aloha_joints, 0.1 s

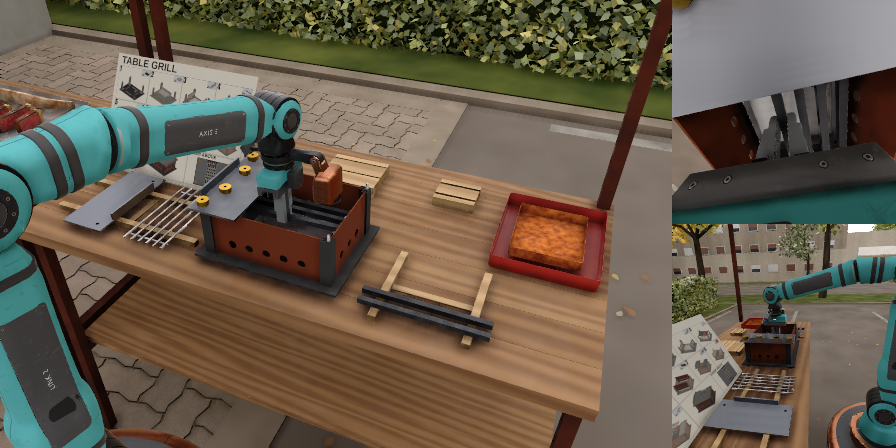R joints -2 -5 110 -2 75 77, 599 13 95, 1 -4 -100, 96 27 0, 11. Base. Camera -106 -711 796, 62 52 -59, 64 -77 0
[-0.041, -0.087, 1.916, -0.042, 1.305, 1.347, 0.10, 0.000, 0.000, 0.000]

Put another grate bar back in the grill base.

[-0.022, -0.081, 1.940, 0.000, 1.278, 1.319, 0.00, 0.000, 0.000, 0.000]
